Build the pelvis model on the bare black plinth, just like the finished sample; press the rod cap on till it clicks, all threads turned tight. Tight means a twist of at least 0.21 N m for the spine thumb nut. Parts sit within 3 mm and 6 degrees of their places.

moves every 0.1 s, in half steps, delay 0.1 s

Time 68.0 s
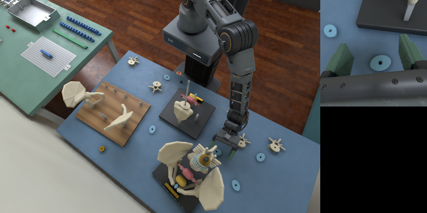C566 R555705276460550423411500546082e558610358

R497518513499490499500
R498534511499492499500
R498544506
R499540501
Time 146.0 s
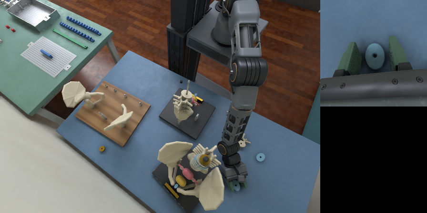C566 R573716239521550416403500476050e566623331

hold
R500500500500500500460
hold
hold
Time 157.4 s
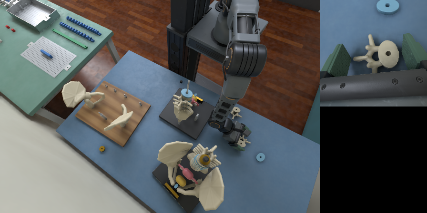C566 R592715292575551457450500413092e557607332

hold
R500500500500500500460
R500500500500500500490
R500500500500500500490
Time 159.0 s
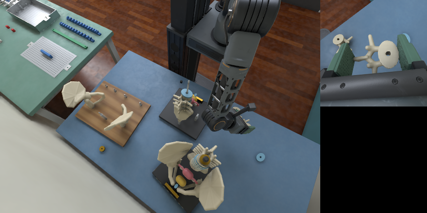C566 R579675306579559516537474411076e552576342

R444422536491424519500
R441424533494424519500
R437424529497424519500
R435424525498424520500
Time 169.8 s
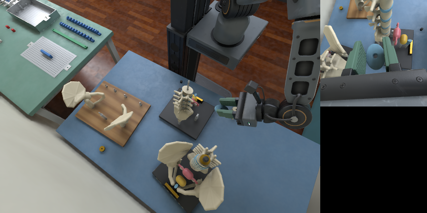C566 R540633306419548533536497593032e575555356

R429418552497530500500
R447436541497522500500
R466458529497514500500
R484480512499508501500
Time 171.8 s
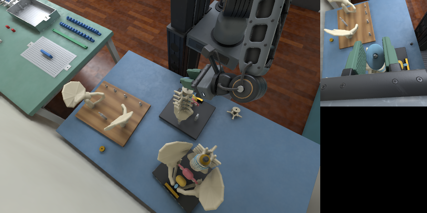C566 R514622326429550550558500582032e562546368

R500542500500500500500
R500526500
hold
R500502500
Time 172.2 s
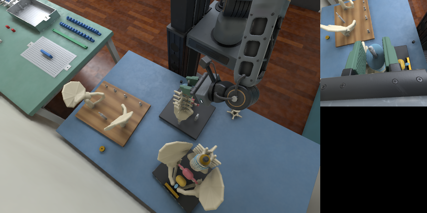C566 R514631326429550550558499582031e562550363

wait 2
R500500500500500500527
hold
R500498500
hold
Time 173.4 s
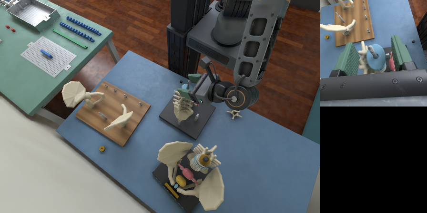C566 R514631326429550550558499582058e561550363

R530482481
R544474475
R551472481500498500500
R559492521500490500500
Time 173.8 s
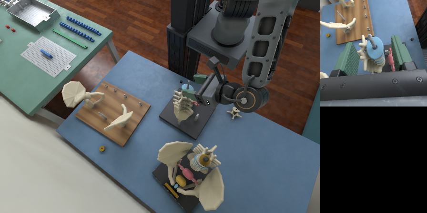C566 R520627322429550550557499582058e564549363

R563514564499484501500
R551528590497486503500
R531534592500490503500
R514532571501492501500
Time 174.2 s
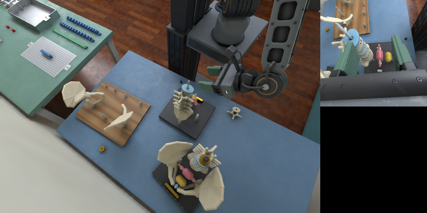C566 R532629333424549543550501587058e570544371

R509522550501494501500
R506512527
hold
hold
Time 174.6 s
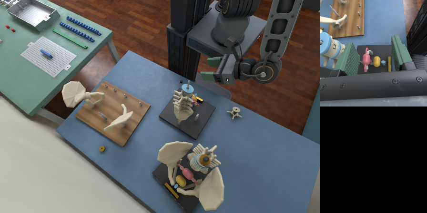C566 R535634345422548540546501589058e572542375

hold
hold
R500510500e500510500
R500526500e500526500
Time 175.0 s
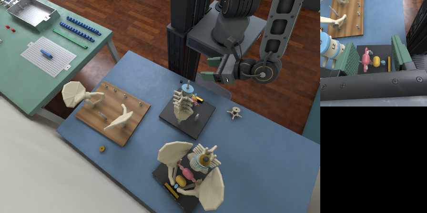C566 R534634345422548540546501589058e572542375

R500536500e499536501
R500534500e500536503
R500522500e500524503
hold
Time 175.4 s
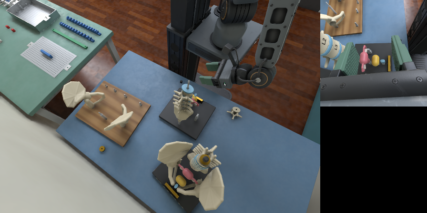C566 R534641345422548540546501589058e572548375

hold
hold
hold
hold
B495500496
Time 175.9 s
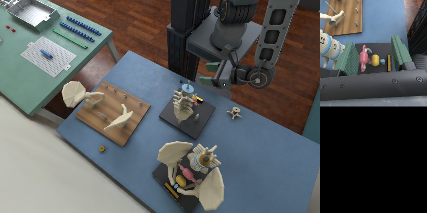C566 R535642345422548540546501589058e572550375

B483500489
B469501480
B458501472
R496500502 B449502467
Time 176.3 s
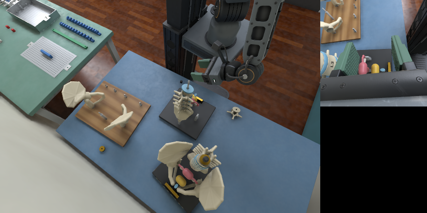C566 R524642352424548543550501587058e565550379

B443502464
B439502462
B440502463
B443502464
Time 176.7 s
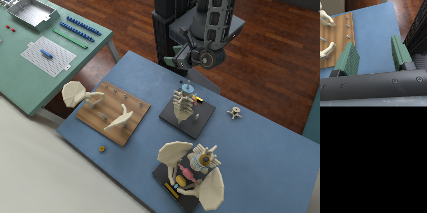C566 R498642373429548551559501581058e543550395

B451502469
B462501477
B474501485
B488500493
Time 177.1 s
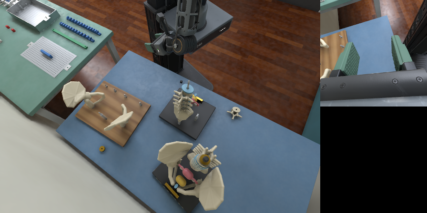C566 R480642392434548557566501575058e525550412

B497500495
B500500489
B499500477
B497500466
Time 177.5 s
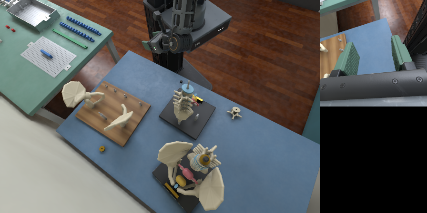C566 R477642394435548559568501574058e522550414

B496500457
B496501449
B495501441
B494501436
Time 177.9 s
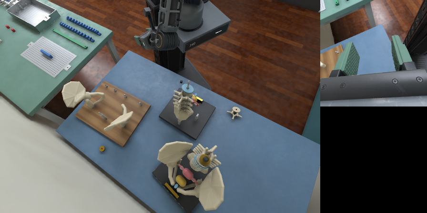C566 R468642403444548568577501563058e515550416

B494501430
R499500501 B494501427
B493501424
B492501420
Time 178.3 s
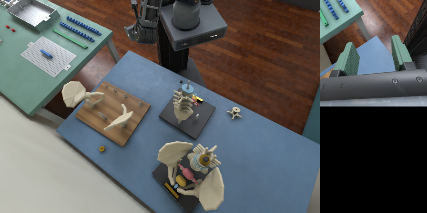C566 R455642418460548578589501545058e505550420

B493501421
B493501422
B493501423
B493501427
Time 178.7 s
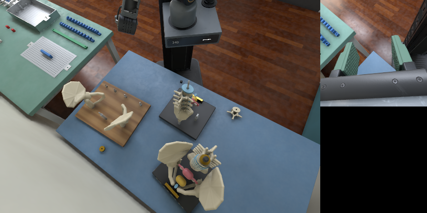C566 R446642438480548586597501522058e495550428

B494501432
B495501437
B495501444
R501500499 B496501450
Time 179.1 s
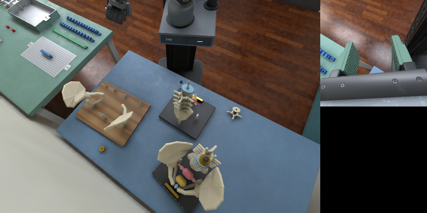C566 R442642456498548588600501502058e487550437

B497501460
B497501469
B498501479
R500500500 B499501489
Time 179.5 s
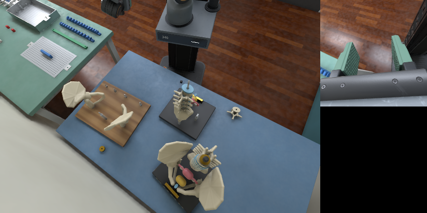C566 R441642467508548587600501491058e484550443

R500500497 B504501496
B514501500
B527501499
B539500494
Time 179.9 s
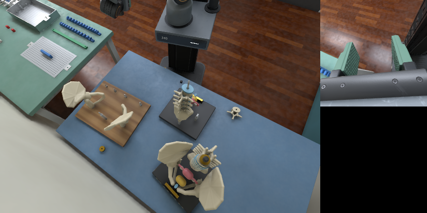C566 R440642463508548587600501491058e483550441

B549500491
B557500493
B560499494
B561499493
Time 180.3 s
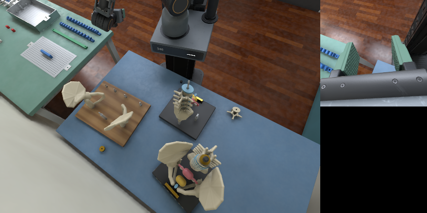C566 R433642442508548587600501490058e477550422

B556499495
B548499497
B538499497
B525499498
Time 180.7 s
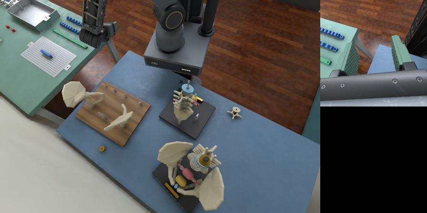C566 R426642420509548587599501490058e469550399

B511499499
hold
hold
hold
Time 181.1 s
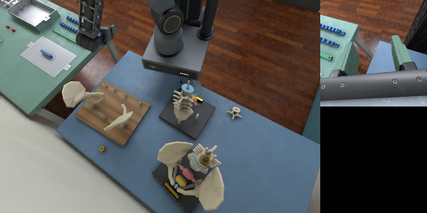C566 R425642417509548587599501489058e467550393

hold
hold
hold
hold
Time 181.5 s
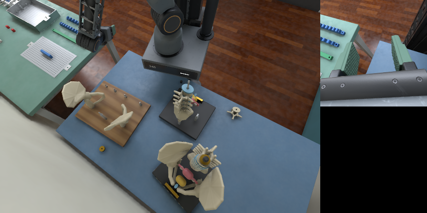C566 R425642417509548587599501489058e467550393

hold
R508498475501492499500 B500500500
R518494446501482496500
R530490415502470494500
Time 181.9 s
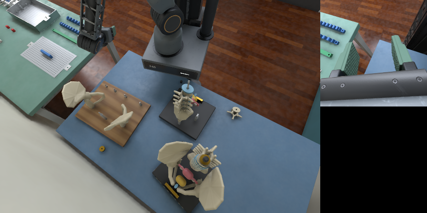C566 R426641413506547588600500494058e468549392

R537488391502462494500
R545488377502454494500
R550488374502452494500
R555488375501450496500
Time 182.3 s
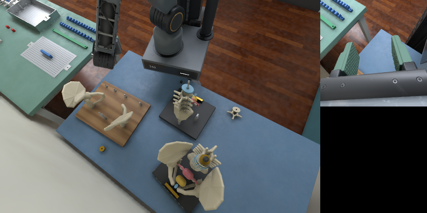C566 R435639389481546587597495524058e477548385

R558488375498448496500
R562488376497448497500
R563488377499450499500
R568488378499448499500
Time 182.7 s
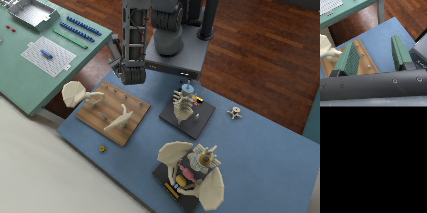C566 R448636362450546573581494559058e488547378

R571488378497448497500
R572488379496446499500
R573486378494444500500
R576486378493444502500
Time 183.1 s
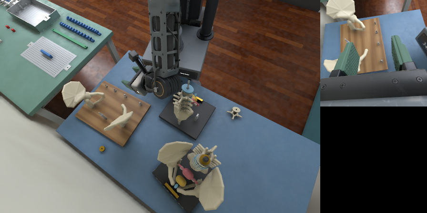C566 R464633336426548547551495586058e498549373

R578486379493444502500
R585488383495444503500
R593492390495444503500
R603502399496446504500
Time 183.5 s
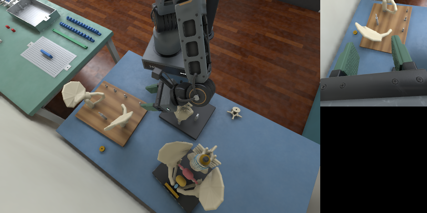C566 R482631311413548511512499599058e507552369

R611516411500450506500
R616534432502456507500
R622550453503460505500
R619564474504466504500
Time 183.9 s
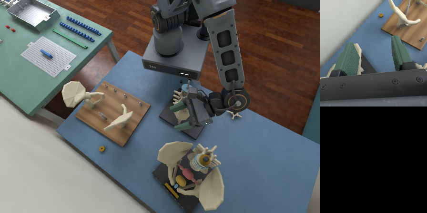C566 R506636294412544480477498597058e519558363

R617574492504468504500
R612582509504472504500
R609586522504474501500
R604586531506476500500
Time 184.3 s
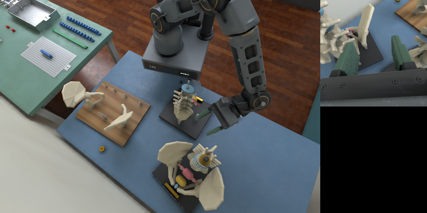C566 R532652294417542463456493590058e534568359

R600586541504478498500
R597588551501478499500
R594588557501476496500
R593586561501476493500
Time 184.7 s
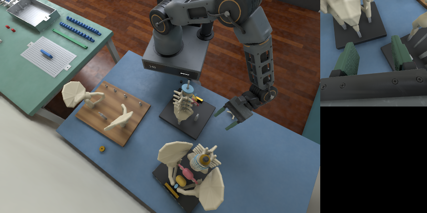C566 R553671304425543450442492581058e549580361

R589586565501476493500
R588586567501476493500
R586586568499476492500
R582580565499476492500
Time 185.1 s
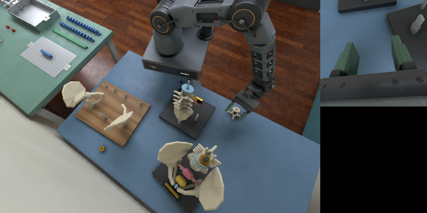C566 R573689318437546438428495569058e562593369

R574574561501476490500
R560558547501480490500
R540538530501486493500
R519520514500492497500
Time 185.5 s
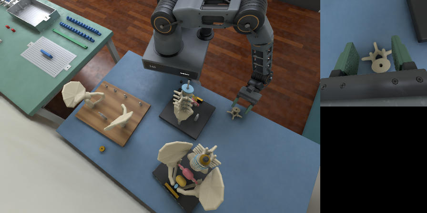C566 R587703330450550429418500557058e570604379

hold
hold
hold
hold
R493522505501500499500
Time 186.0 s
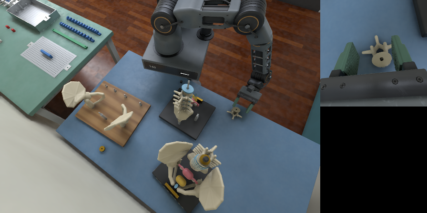C566 R588705331452550428417500555058e571607380

R486542509503500500500
R489546506
R496540502
R499524501
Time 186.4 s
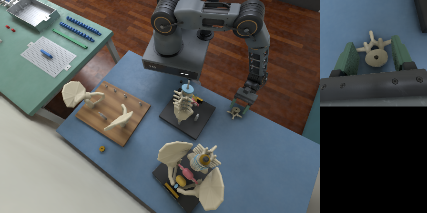C566 R587712332452551428417500555058e572611380

hold
hold
hold
R500500500500500500460
R500500500500500500460
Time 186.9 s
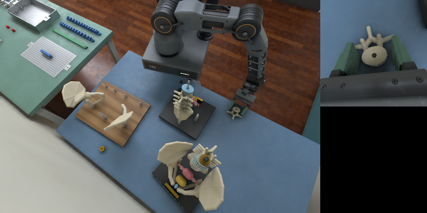C566 R586715333452551428417500555058e572614380

R500500500500500500460
hold
hold
R500498500500500500460
R500500500500500500460
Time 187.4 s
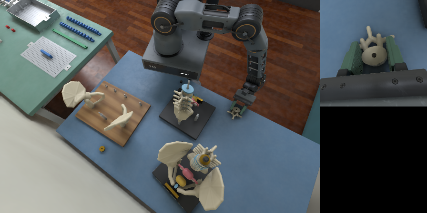C566 R586715333452551428417500555042e572614380

R499500499500500500490
R499496499500500500490
R500478500500500500490
R500458500
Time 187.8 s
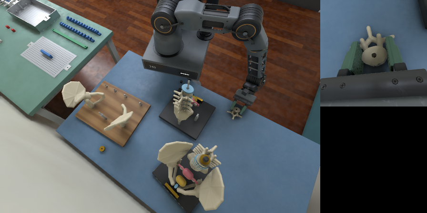C566 R586714332452551428417500555041e572614380

R491432498
R479410497501504501500
R460394494502508504500
R444386493503510505500
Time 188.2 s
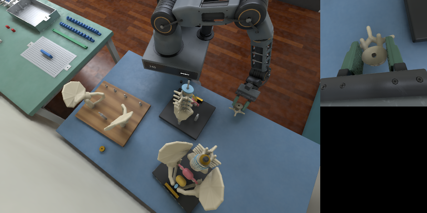C566 R583698332451551429417499556041e570600380

R434386493503510505500
R432386493502510504500
R432388493502508504500
R430388494501508501500
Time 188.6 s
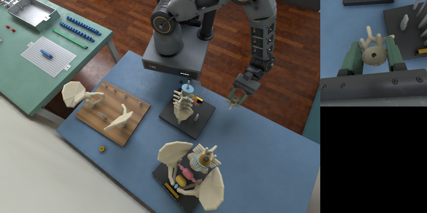C566 R570673330445551434421495562041e558577380

R429390496501508501500
R428390497500506503500
R428390497499506501500
R426388496
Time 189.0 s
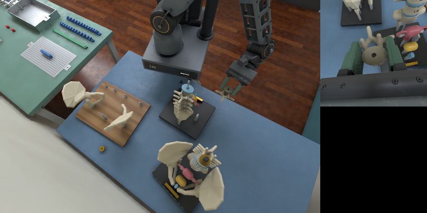C566 R554649329442552437424494565041e540558384

R423390496499504499500
R423392499496504499500
R429398501494504498500
R436410502494502498500
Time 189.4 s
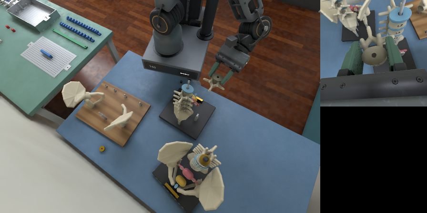C566 R538626329442552437425497566041e516545394

R449430500
R465454501497500500500
R484476500
hold
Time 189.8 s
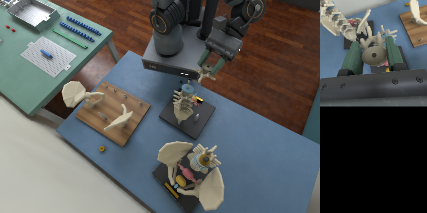C566 R529612329443551436425500566041e500542404

R500498500
hold
R496500499
R478500489
